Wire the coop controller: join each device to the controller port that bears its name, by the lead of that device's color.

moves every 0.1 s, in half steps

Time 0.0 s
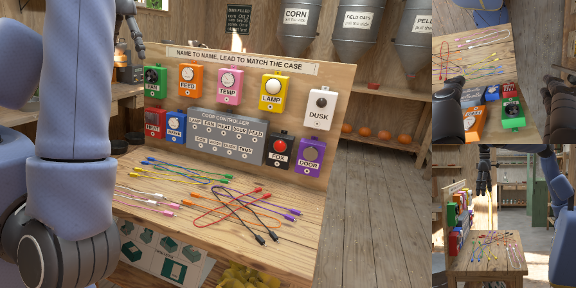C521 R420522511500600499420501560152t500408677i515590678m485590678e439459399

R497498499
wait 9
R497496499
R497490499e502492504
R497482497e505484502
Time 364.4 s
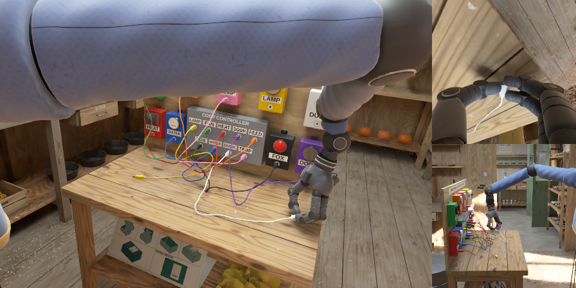C521 R571629435475596491535501406004t500484658i515508659m485513659e553496350

R465518470e508534470
R476514480498500501500e505528487
R487506490
Rt500513492i500487492m500492496
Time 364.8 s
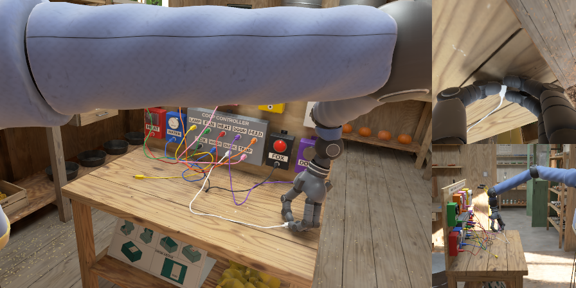C521 R566632431475596491536500407004t500484658i515507659m485513659e554499345

Rt500515490i500486491m500491495
Rt500517489i500485490m500490495
hold
R495500498t500509495i500492495m500495497
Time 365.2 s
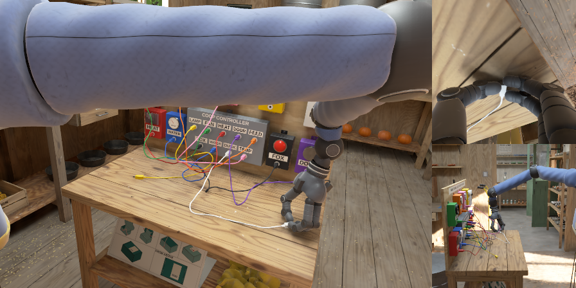C521 R566632431475596490536500407004t500484658i515507659m485512659e554500345

R495496498t500499500i500499500m500499500
R495494498t500498500i500501500m500501500
Rt500497500i500503500m500503500
R496496500t500496500i500505500m500505500
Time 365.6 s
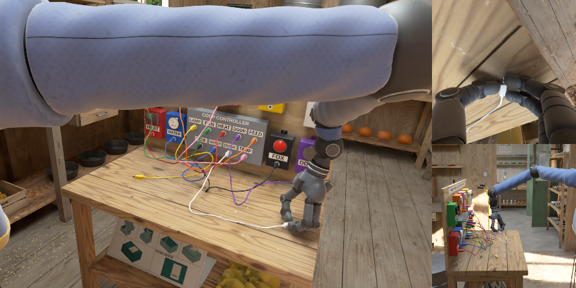C521 R565631430475596490536500407007t500482658i515508659m485513659e554499344

Rt500493500i500512500m500509500
R498490501t500489501i500517501m500512501
R497482499500502500500t500492501
R497470499500512500500i500509501
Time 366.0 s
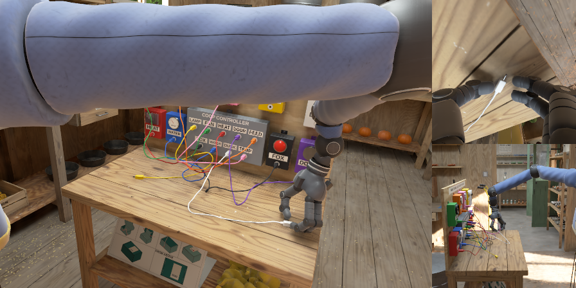C521 R565629430474596491534500406032t500471659i515525660m485526660e554499344

R497458497500524500500t500499500
R497458497500538500500
R497468497500552500500m500501500
R495480498501560502500
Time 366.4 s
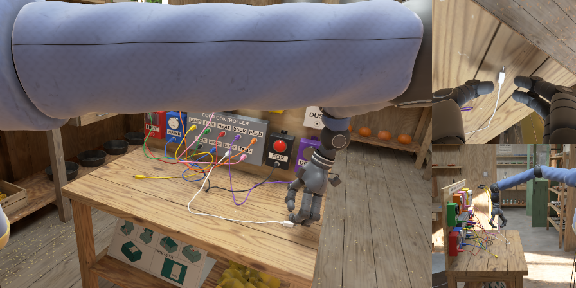C521 R565622430473596498508500400034t500471659i515527660m485527660e555499334

R496488495501564502500
R496494495500566500500e502518440
R495498498500566500500
R493498499501566502500
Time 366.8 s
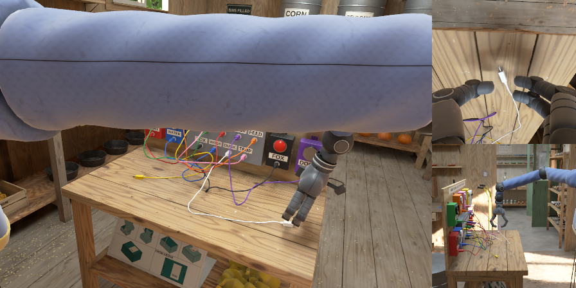C521 R564621430476596512453500412034t500471659i515527660m485527660e555503320

R494500496501568502500
R494502496501568502500
R492500497500566500500
R492500497500566500500e496512458
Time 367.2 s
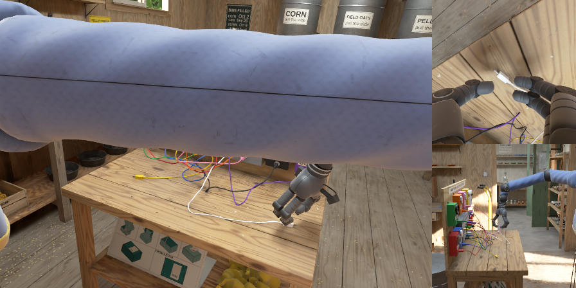C521 R564622430486596523415500447034t500471659i515527660m485527660e555508309

R493500499502566499500
R495500498500566500500
R493500499501568502500
R492502497501568502500e498506490
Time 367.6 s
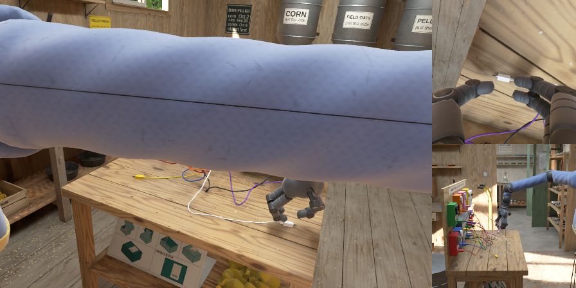C521 R563623430497596527401500490034t500471659i515527660m485527660e554510302

R492500497500566500500
R492498501500566500500
R491502500500566500500
R493502499500568500500e503502523
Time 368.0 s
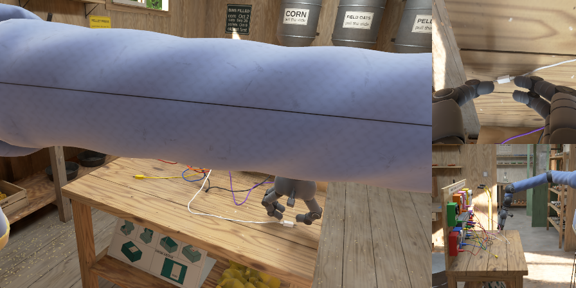C521 R562624430511596525408500540034t500471659i515527660m485527660e554511304

R494502501500568500500
R492500501500566500500
R491502500498566501500
R494500501498562501500
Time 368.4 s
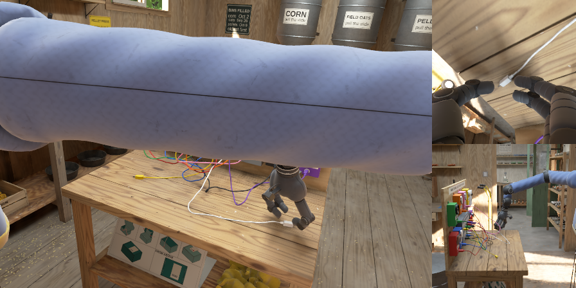C521 R562625429521596517440499580034t500471659i515527660m485527660e555511312

R495500502500552500500e504492549
R496498500499540498500
R496496500499528498500
R496496500498516501500
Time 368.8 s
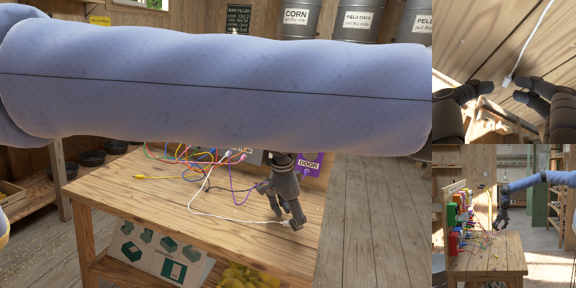C521 R562625430526596509470499595034t500471659i515527660m485527660e556510320

R497498499498506501500
R497498499500502500500
hold
hold
R500494500497500508500
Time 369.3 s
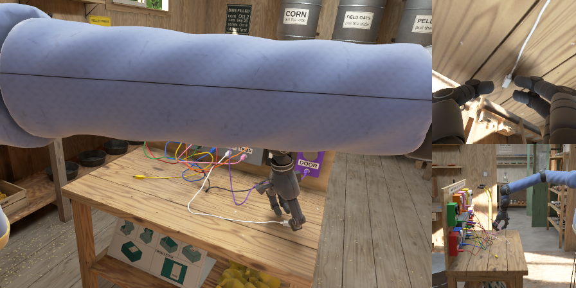C521 R562625429526596508472500596034t500471659i515527660m485527660e556510321

R503494503494500520500
R507496506492500530500
R510496507488500538500
R510496507487500545500e498480555
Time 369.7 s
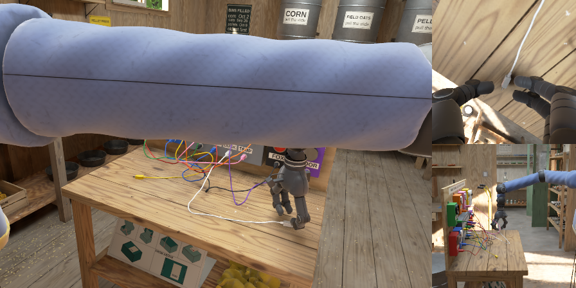C521 R563625430509600503472500596034t500471659i515527660m485527660e556510325

R511496506485500550500e496460580
R512490508487498545500e494468586
R508492508490500537500e491476587
R503496503493500527500e490490577
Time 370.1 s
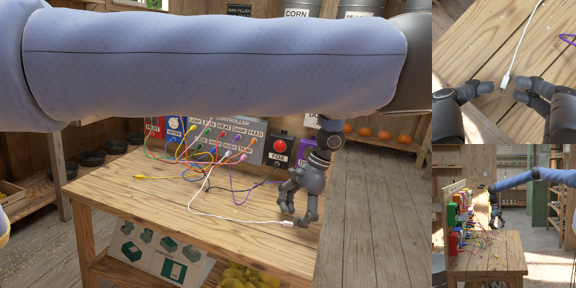C521 R565625431471595492472500596034t500471659i515527660m485527660e555502342

R503492503495500518500
Re494498536
R497500497498500501500
hold
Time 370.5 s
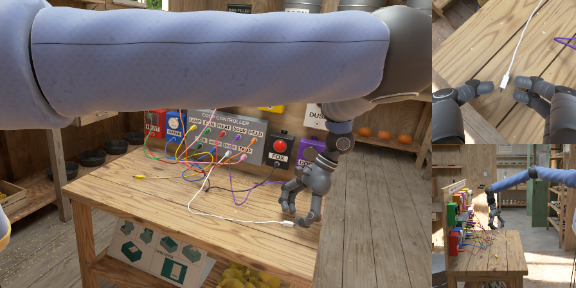C521 R565625432463592489472500596034t500471659i515527660m485527660e554501348

hold
R496498500502504490500
R495498498504510480500
R491496495507514473500
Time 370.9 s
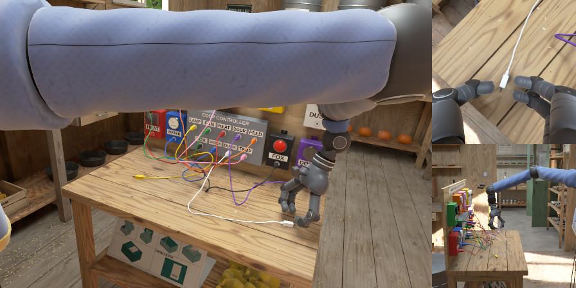C521 R565625432469595492475501597034t500471659i515527660m485527660e554500343

R487498495508518464500
R486500498506522456500
R485500500507524451500
R486500502505522456500
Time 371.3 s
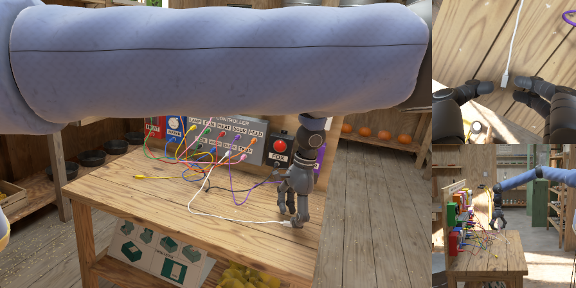C521 R564626431501600499491501600034t500471659i515527660m485527660e555500331

R487500501503518463500e500494509
R491500500500512471500
R493500499500508480500
hold
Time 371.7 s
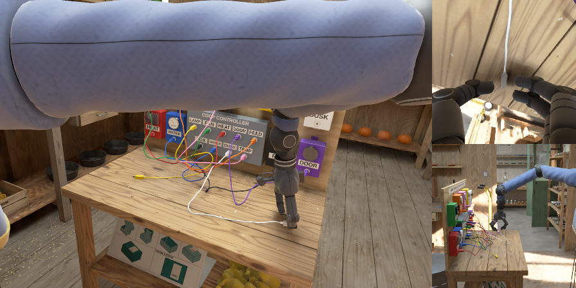C521 R563626432523597499502500600034t500471659i515527660m485527660e555498334

hold
R497496499499500498500
hold
hold
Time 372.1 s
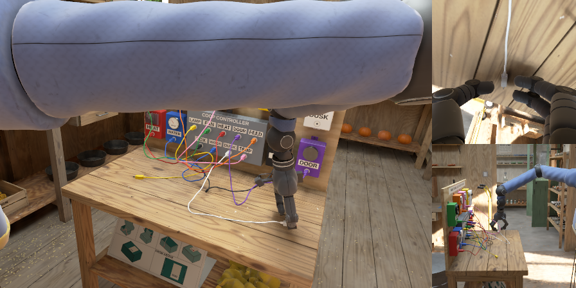C521 R563626432524597499502500600034t500471659i515527660m485527660e555498335

R497506499t500505500i500496500m500496500
R497516499t500506500i500495500m500495500
R497520499
R498520501t500503500i500495500m500495500
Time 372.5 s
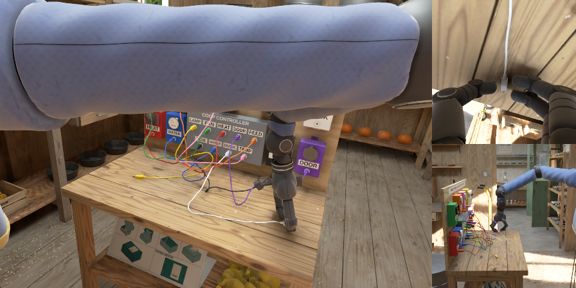C521 R563629432524597499502500600026t500475659i515524660m485524660e555500335

R498514501t500502500i500495500m500495500
R497506499t500502499m500495500
R497502497t500503500i500496501m500495500
Rt500504500i500496501m500495500
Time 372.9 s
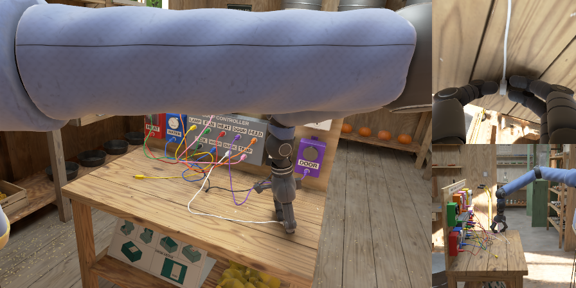C521 R563632432524597499502500600017t500478658i515518659m485518660e555501336

Rt500504500i500496501m500495500
Rt500504500i500496501m500495500
Rt500504500i500496501m500495500
Rt500499500m500501500
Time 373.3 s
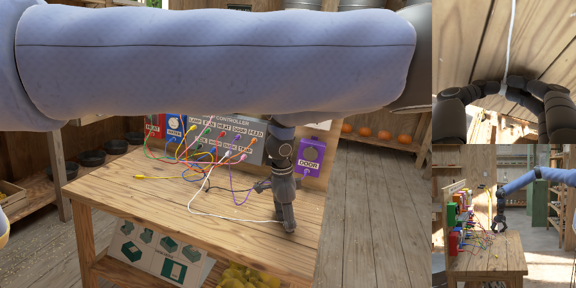C521 R563632432524597499502500600009t500482659i515514659m485513660e555501336

Rt500503498i500499500m500497498
Rt500510493i500494497m500492495
Rt500517489i500489494m500486492
Rt500517489i500487493m500485492
